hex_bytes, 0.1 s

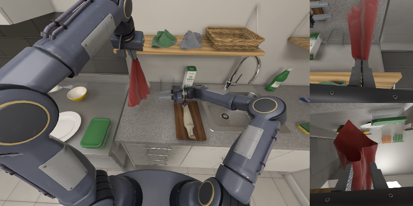R 38 485 498, -98 17 3, -3 0 -100, 33. L -95 231 492, 2 85 53, -99 -5 12, 2. Base. Head 3 48. Camera 693, 0 74 67, 100 0 0

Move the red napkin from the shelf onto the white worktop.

8187BC8517517DA7F2B337FB805809800800800F70800800800800800
